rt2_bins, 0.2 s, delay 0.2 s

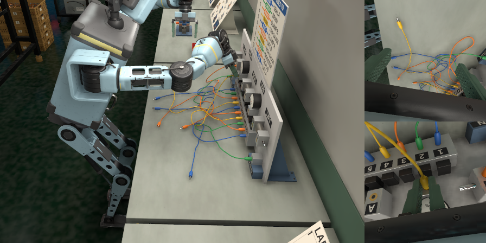R 663 36 170, 50 0 -87, 1 100 1, 13. L 412 330 241, -1 -35 -94, 100 -2 -1, 110. Base. Camera 387 -1339 912, 1 80 -60, 100 0 2

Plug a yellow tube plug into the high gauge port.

0 129 128 128 128 128 128 189 128 128 128 128 128 128 0 128 128 128
